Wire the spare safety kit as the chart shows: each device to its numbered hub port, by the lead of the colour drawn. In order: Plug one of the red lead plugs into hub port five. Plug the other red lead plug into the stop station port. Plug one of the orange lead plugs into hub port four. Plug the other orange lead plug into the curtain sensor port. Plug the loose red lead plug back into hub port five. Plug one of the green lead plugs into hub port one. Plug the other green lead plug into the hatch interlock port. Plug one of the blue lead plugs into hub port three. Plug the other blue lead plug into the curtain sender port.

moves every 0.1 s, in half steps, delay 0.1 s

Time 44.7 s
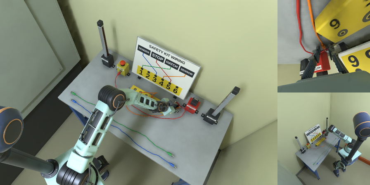C562 R561811380559576528457500590030e467689342

hold
hold
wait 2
R500500500500500500470
hold
hold
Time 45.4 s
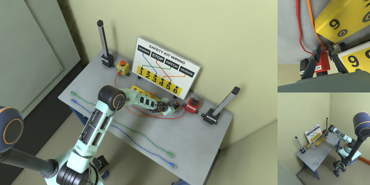C562 R561811380559576528457500590019e467689342

hold
hold
hold
hold
hold
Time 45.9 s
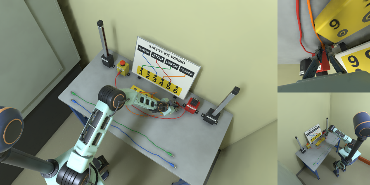C562 R561811380559576528457500590013e467689342

R497500488
R492500474e488494503
R493500462e490494502
R496498455e501488494
R499498449e508486488
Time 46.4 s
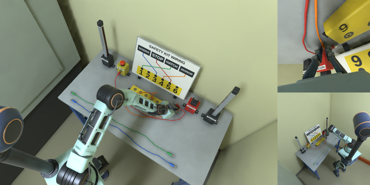C562 R560811371559576528457500590013e466688342

R502500446e510486487
R502502446e512490488
R502500446e512490488
R501500448e515490487
R501500448e515490485
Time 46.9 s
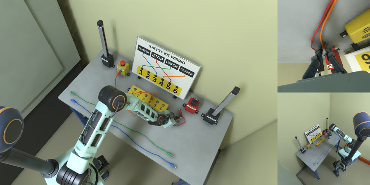C562 R560810358559576528457500590013e469685338

R502502446e515492485
R502500446e516492483
R502500446e518492484
R500500450
R501500463
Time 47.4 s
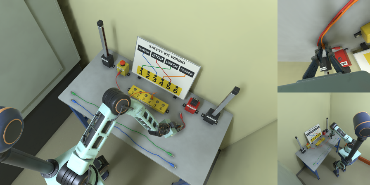C562 R561810343559576528457500590013e474682334

R501500478
R500500489
hold
R501500498
hold
hold
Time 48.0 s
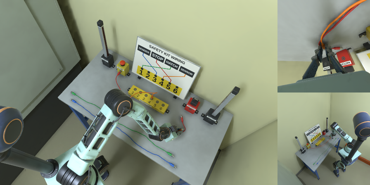C562 R561810340559576528457500590013e475682333

hold
R500484500
R504464500
R523448497500490500500
R547442492499480502500
R567440488498474504500
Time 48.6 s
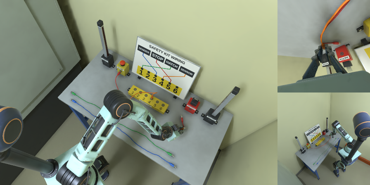C562 R566801340557576531451500587013e478673324

R576444486498472504500e562468390
R586458484499470502500e565496404
R593474482500470500500e565524428
R595494483503472499500
R592510486503474499500
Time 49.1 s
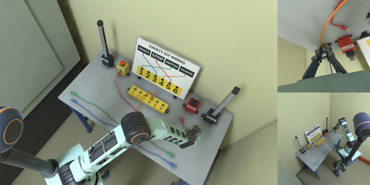C562 R590791336545577545430500571013e495675302

R587516486501476498500
R580518487501480498500
R563514491502484496500
R549512493502486496500
R533508495
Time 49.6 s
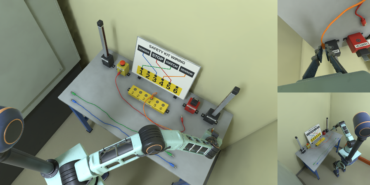C562 R609795333537576553418500557013e508696297

R519506497501496498500
R509500500
hold
R502500501
hold
